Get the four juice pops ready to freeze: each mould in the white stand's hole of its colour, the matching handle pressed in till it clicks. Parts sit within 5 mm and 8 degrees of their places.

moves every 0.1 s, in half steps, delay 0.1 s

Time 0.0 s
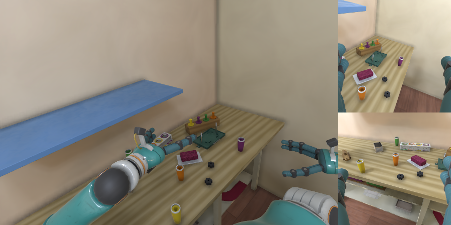C527 R588622375413516546546496589126t500425646i512574647m488574647e635685332 L493584370552511585585486449126t500575645i512426647m488426647e406627314

hold
R500496500e505492479 L500494500
R502484499e514470444 L501482497e501480496
R502468499e519448423 L503466497e501464491
R501454497503502501500e520432425 L501452497503500501500e500450487
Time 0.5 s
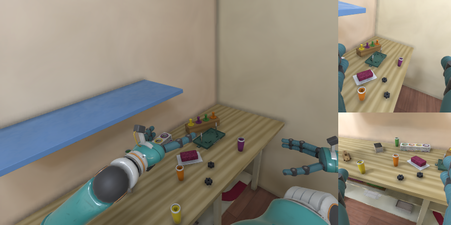C527 R588619375412516546546496589126t500425646i512574647m488574647e637682327 L493582370552511585585486449126t500575645i512426647m488426647e406625314

R501446497e524424436 L501444497e502444489
R502448499e522428454 L499446498e502446489
R503454501e514440467 L501452497e502452487
R500458500501500502500e509446473 L502458499e503456484
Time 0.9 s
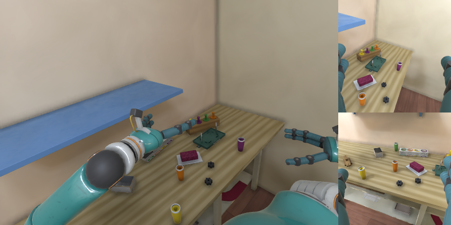C527 R589608374413515546546495589126t500425646i512574647m488574647e642666314 L493570369552511585585487449126t500575645i512426647m488426647e406613311

R500458500e508448476 L502458499e503458484
R500458500e510446475 L500458500e504458482
R500458500e513442476 L500458500e505456477
R500464500e508458497 L499464503e503462473
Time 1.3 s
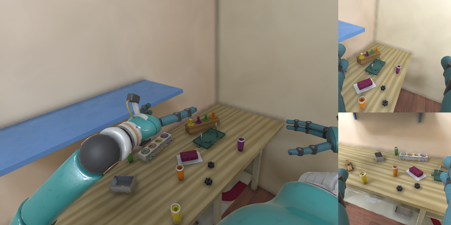C527 R589598374412514546546495589126t500425646i512574647m488574647e645655308 L494560369552510585585487449126t500575645i512426647m488426647e407604308

R498476501497500499500e481510571 L496478506e504474471
R497490503497498497500e456544624 L495496508497500499500e504492475
R496498506e463534598 L496504508
Re488512538 L497506503
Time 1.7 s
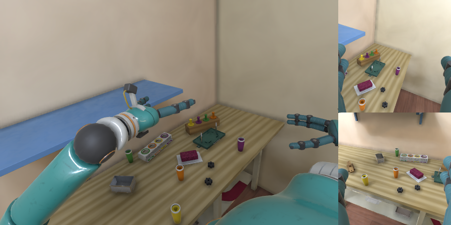C527 R588594375412515545545495589126t500425646i512574647m488574647e641654320 L493557370552511585585486449126t500575645i512426647m488426647e408598302

R501500497
hold
L502496499
B502497504
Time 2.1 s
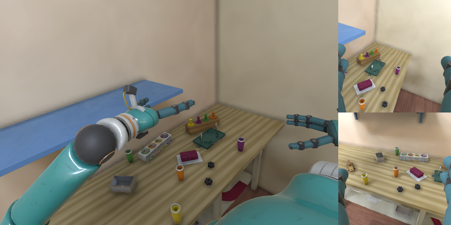C527 R588594375412516545545496589126t500425646i512574647m488574647e639656325 L493557370552511584585486449126t500575645i512426647m488426647e408599302

B508491513
B515484525
B522477535
B527472543
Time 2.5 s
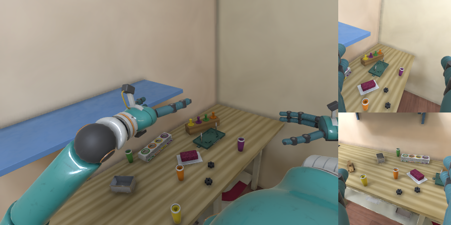C527 R585594383410516541541495591126t500425646i512574647m488574647e639656333 L490557373548511587588486454126t500575645i512426647m488426647e409599301

B530470547
B531469548
B529471545
B525474541
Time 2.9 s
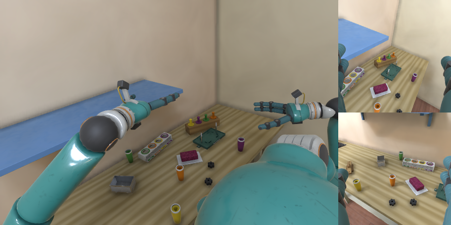C527 R574594407405516528528496596126t500425646i512574647m488574647e634656364 L481557385535511593593486466126t500575645i512426647m488426647e411599301

B519480532
B513487521
B506494509
hold
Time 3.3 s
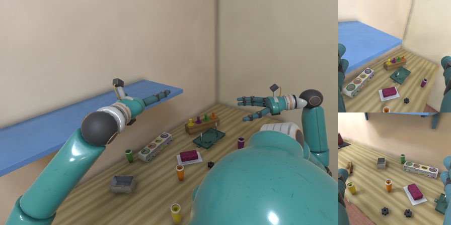C527 R566594421403516520519496598126t500425646i512574647m488574647e628656386 L475557391527511595596486474126t500575645i512426647m488426647e412599301

hold
hold
hold
hold
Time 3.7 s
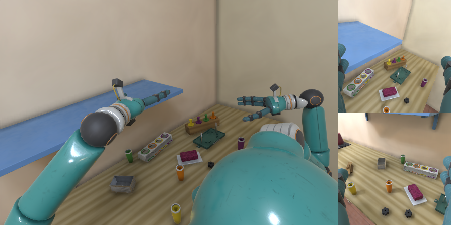C527 R566594420403516520520496598126t500425646i512574647m488574647e628656386 L475557390528511595596486474126t500575645i512426647m488426647e412598301

hold
hold
R500500500
R498502501
R492502503498498501500
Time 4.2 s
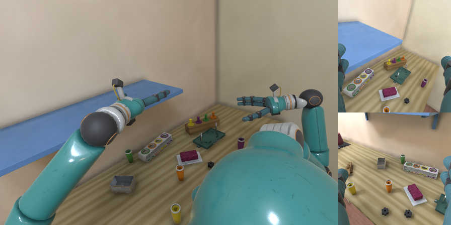C527 R566594420403516520520496598126t500425646i512574647m488574647e628656386 L475557390527511596596486474126t500575645i512426647m488426647e412598301

R487504505496496501500
R484506508496494501500e487506517
R477510508494492502500e480508522
R471512508494490500500e481508524
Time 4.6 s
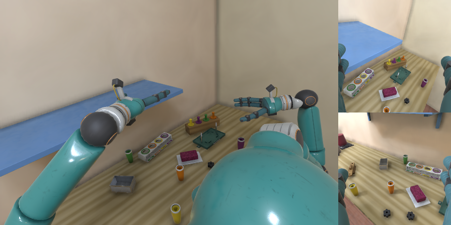C527 R563595421403516516516498599126t500425646i512574647m488574647e627657388 L475557390527511596596486474126t500575645i512426647m488426647e412598301

R465512508492488501500e480508526
R458514509492486501500e476508528
R452516509491486499500e471508532
R445516507490484497500e469508537
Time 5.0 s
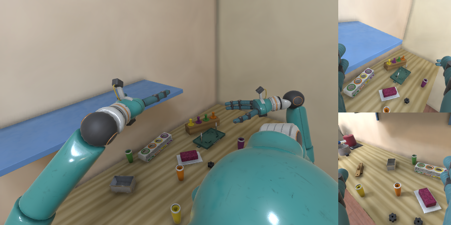C527 R555598423401516506506504600126t500425646i512574647m488574647e622659393 L475557390527511596596486474126t500575645i512426647m488426647e412599301

R439518503490482497500e463508539
R436518500490480497500e459508540
R430518493492480495500e455506542 L500500500
R426520488493478492500e452504543
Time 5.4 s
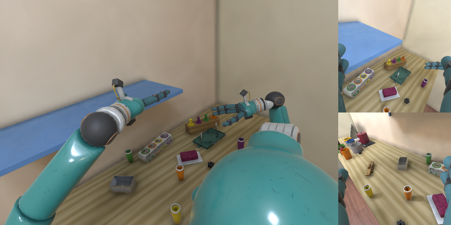C527 R541602423402518490492511599126t500425646i512574647m488574647e614660402 L475557390527511596596486474126t500575645i512426647m488426647e412598301

R423520481493476492500e450502544
R419520476494476489500e448500544
R419520470498476488500e445496543
R421520463500476487500e443492542
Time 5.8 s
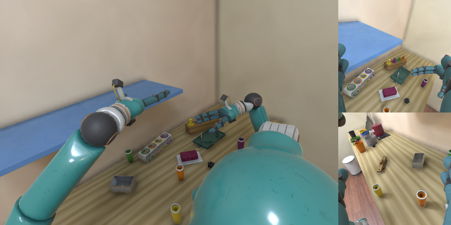C527 R525606418407524472476517596126t500425646i512574647m488574647e603661411 L475557390527511596596486474126t500575645i512426647m488426647e412599301

R421522456501476485500e443492542
R423524451503476484500e441488543
R427524445507476483500e442484540
R434528441508478482500e443482536
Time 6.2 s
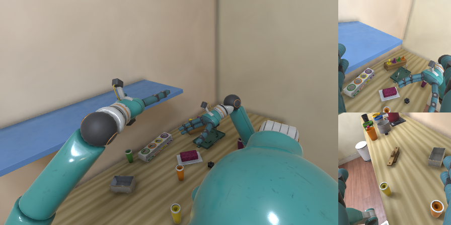C527 R508611407417535457461519590126t500425646i512574647m488574647e590659420 L475557390527511596596486474126t500575645i512426647m488426647e412598301

R440528441510478481500e444480533
R449532440512478481500e444478533
R455534440515480482500e445476530
R460538442517482483500e448476527
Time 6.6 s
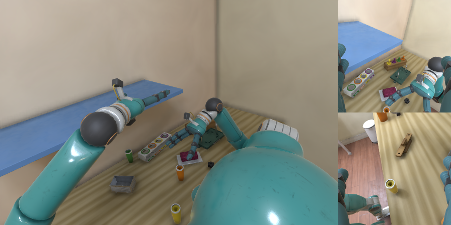C527 R496618394431550448449518584126t500425646i512574647m488574647e577654427 L475557390527511596596486474126t500575645i512426647m488426647e412598301

R467538444517484483500e452472526
R473540448519484482500e453470523
R479540452520486484500e456472520
R485540459520486484500e460472519
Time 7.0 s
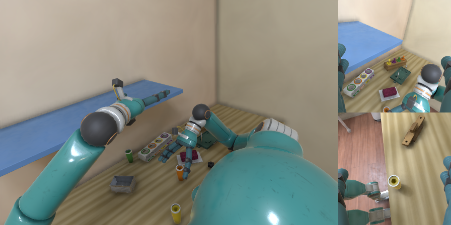C527 R490627383444565448441513580126t500425646i512574647m488574647e566649433 L475557390527511596596486474126t500575645i512426647m488426647e412598301

R491542463521488486500e464472517
R494540470519490487500e465472515
R496536476519490489500e469474513
R497534480517492489500e472474510
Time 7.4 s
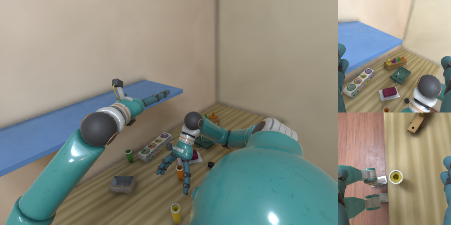C527 R488636375455577454436508576126t500425646i512574647m488574647e558643436 L475557390528511595596486474126t500575645i512426647m488426647e412599301

R498532484516494492500e477478508
R502528489514494493500e479482507
R504524492514494493500e481482507
R502520495511496494500e485484505
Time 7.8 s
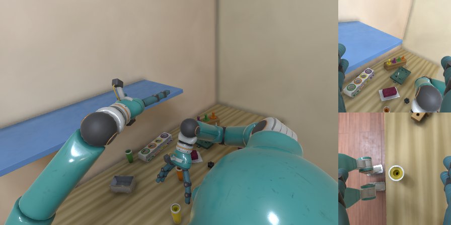C527 R488643372463585462433503574126t500425646i512574647m488574647e553638438 L475557390527511595596486474126t500575645i512426647m488426647e412599301

R501516496509496497500e489488504
R501514497508498497500e492492503
R501508497e494492502
R502504499502500499500e498496501
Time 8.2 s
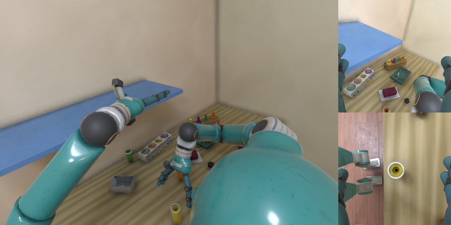C527 R488646372465588467431500573126t500425646i512574647m488574647e550635439 L475557390527511596596486474126t500575645i512426647m488426647e412598301

hold
hold
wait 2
R498502501t500507500i500493500m500493500
R494504502t500512500i500488500m500488500
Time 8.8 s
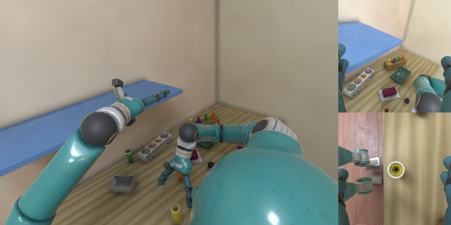C527 R488646372465588468431500573126t500425646i512574647m488574647e550635439 L475557390527511596596486474126t500575645i512426647m488426647e412599301

R492504503499498498500t500511500i500489500m500489500
R491506503t500509499i500490499m500490499
R490506502t500507500i500489500m500489500
R492506501t500506500i500489500m500489500
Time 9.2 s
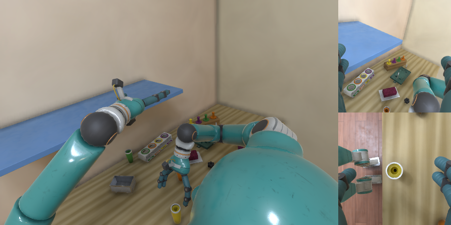C527 R487647372466588467430500572106t500438646i512561647m488561647e550635439 L475557390527511596596486474126t500575645i512426647m488426647e412598301

R494508502501498502500t500506500i500488500m500488500
R498510501t500507500i500489500m500489500
R500512500500498500500t500507500i500489500m500489500
R502514499500496500500t500508500i500488500m500488500
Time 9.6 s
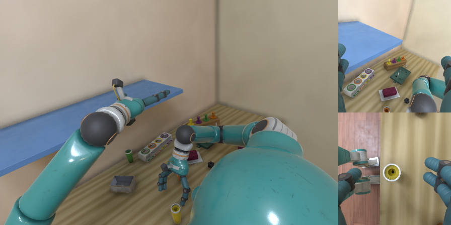C527 R485649372466588467430500571085t500445646i512547647m488547647e550636439 L475557390527511596596486474126t500575645i512426647m488426647e412598301

R504516499500496500500t500508500i500489500m500489500
R506518500500496500500t500509500i500495500m500495500
R508522497500494500500t500509500i500496500m500496500
R508522497500494500500t500509500
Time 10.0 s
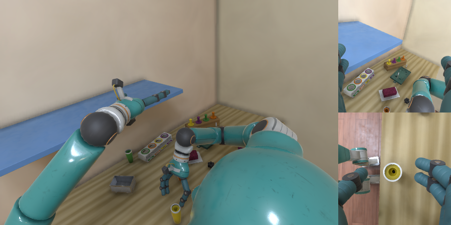C527 R486652372467588466428500569063t500455646i512535647m488535647e552637438 L475557390527511596596486474126t500575645i512426647m488426647e412598301

R506520498499496498500t500501500i500497500m500497500
R506518498499496498500t500509498i500491498m500491498
R506516498500496500500t500502500i500499500m500499500
R504512501t500510499i500494499m500494499
